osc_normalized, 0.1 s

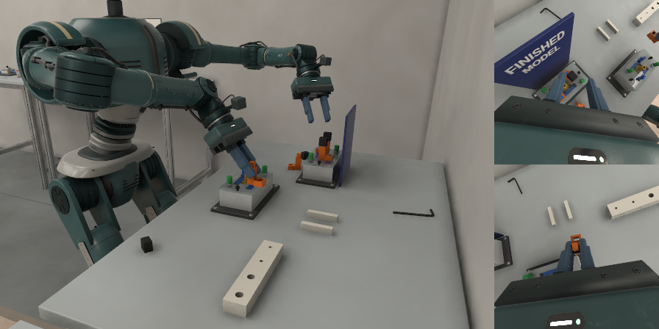R 478 -66 117, 66 -1 -75, 0 -100 1, 13. L 507 267 172, 45 -46 -76, -72 -70 -1, 40. Base. Camera 869 -778 438, -46 81 -35, 87 50 1

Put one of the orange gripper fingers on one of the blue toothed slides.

[-0.090, 0.082, 0.003, -0.009, -0.011, 0.044, 1.00, 0.000, 0.000, 0.000, 0.000, 0.000, 0.000, 0.27, 0.000, 0.000, 0.000]
